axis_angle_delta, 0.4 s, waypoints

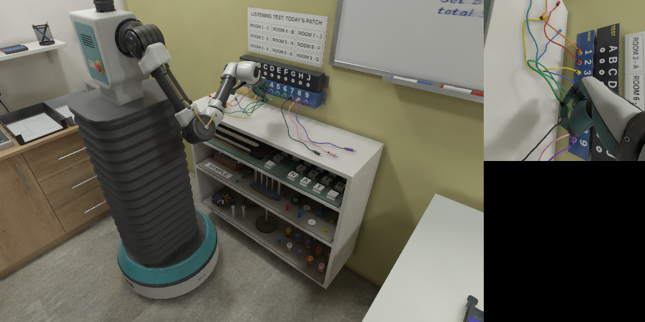R 470 -331 976, 42 -39 -82, 61 79 -7, 1, tips 17 35 107, 18 57 109, 7 45 62, -10 43 56, -22 42 51. Base. Camera -526 -1111 1549, 59 56 -58, 67 -74 -3

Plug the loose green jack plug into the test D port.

position: 4.7 4.6 4.4; rotation: 0.01 0.01 1.00 23.4; gripper: 0.0; thumb: 0.4 2.0 -1.3; index: 0.5 -1.9 -1.4; middle: 0.0 -0.1 0.0; ring: 0.0 0.0 0.0; little: 0.1 -0.1 0.1
base: 0.0 0.0 0.0
